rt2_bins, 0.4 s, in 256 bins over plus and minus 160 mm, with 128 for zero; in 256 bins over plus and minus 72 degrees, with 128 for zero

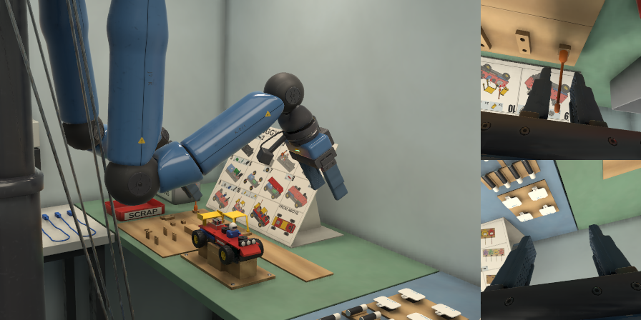R 439 -281 259, 50 -7 -87, 14 99 0, 68. L 529 397 60, 57 -1 -82, 1 100 0, 26. Base. Camera -414 -1189 595, 56 80 -23, 82 -57 2

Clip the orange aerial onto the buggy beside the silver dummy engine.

0 128 128 128 128 128 128 69 128 128 128 128 128 128 254 128 128 128
